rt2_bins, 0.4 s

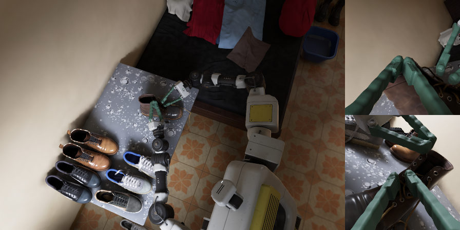R 693 -433 129, 51 85 -13, 67 -30 67, 10. L 734 -384 193, 53 -85 9, -57 -43 -70, 0. Camera 352 135 1540, 17 -34 -93, -93 -38 -4

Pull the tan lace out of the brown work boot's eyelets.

0 130 131 126 131 112 158 234 128 128 128 128 128 128 254
